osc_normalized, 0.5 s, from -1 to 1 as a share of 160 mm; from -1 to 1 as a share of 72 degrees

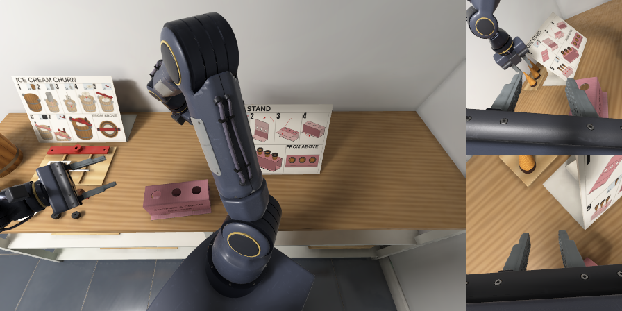R 440 -427 1023, -6 -34 -94, -100 7 3, 38. L 440 -98 1129, -35 -92 -19, -72 40 -57, 59. Base. Head -55 55. Camera 15 -60 1593, 33 -47 -82, -82 -57 0

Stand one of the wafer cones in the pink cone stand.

[0.209, -0.786, -0.216, -0.026, -0.007, -0.446, 0.30, 0.118, -0.624, 0.002, 0.051, 0.351, -0.057, -0.08, 0.000, 0.000, 0.000, 0.000, 0.000]
